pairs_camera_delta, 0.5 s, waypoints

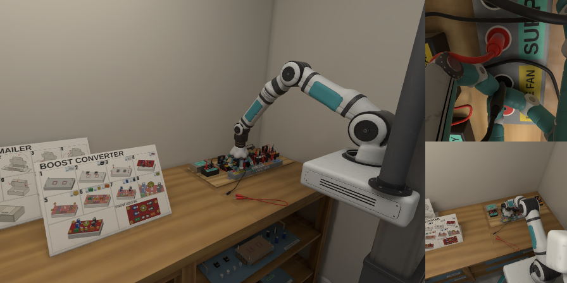R 144 159 1351, -6 91 41, -39 36 -85, 6, tips 0 -10 131, 89 -29 145, 7 12 131, -7 8 130, -90 -29 144. Base. Camera 570, 4 -96 -28

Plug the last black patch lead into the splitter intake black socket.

position x=+1 y=+0 z=+0 rotation rx=-0.2 ry=-0.1 rz=-0.1 grip=+17 thumb thumb_x=+0 thumb_y=-10 thumb_z=+2 index index_x=+22 index_y=-7 index_z=-14 middle middle_x=+5 middle_y=+5 middle_z=+2 ring ring_x=-4 ring_y=+7 ring_z=+2 little little_x=-22 little_y=-8 little_z=-15 | base forward=+0 left=+1 turn_left=+0.0
